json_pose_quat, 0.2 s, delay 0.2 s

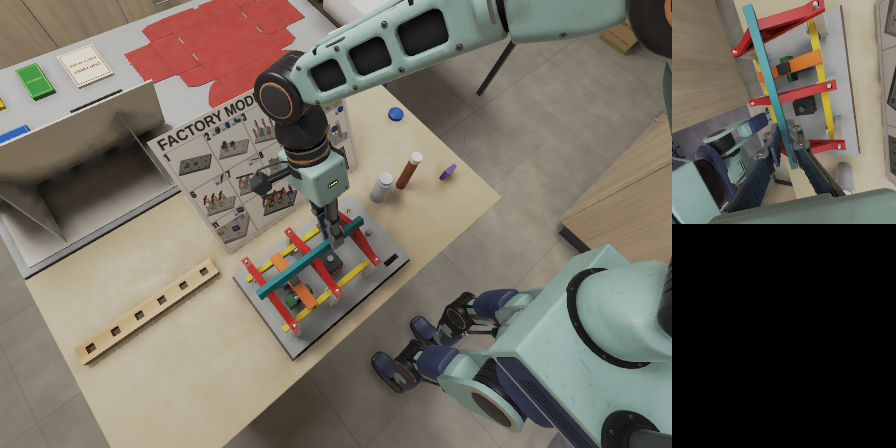R 416 236 191, -43 0 -90, 90 0 -43, 11. Base. Camera 283 408 741, 24 -32 -92, -63 -77 10
{"arm": {"position": [0.416, 0.236, 0.191], "rotation": [0.159, -0.688, -0.691, 0.155], "gripper": 0.011}, "base": [0.000, 0.000, 0.000]}

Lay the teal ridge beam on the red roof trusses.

{"arm": {"position": [0.410, 0.235, 0.190], "rotation": [0.052, -0.704, -0.707, 0.050], "gripper": 0.000}}
